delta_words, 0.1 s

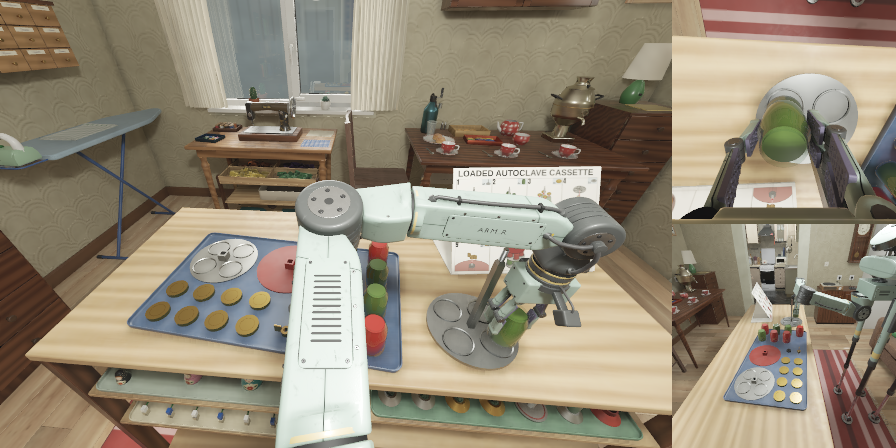R 353 467 333, 0 100 8, -100 0 4, 56. Base. Camera 559, 0 57 82, 100 0 0

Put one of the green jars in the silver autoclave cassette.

R left 2 down 7 near 1 tipaway 0 close 9 B500500500
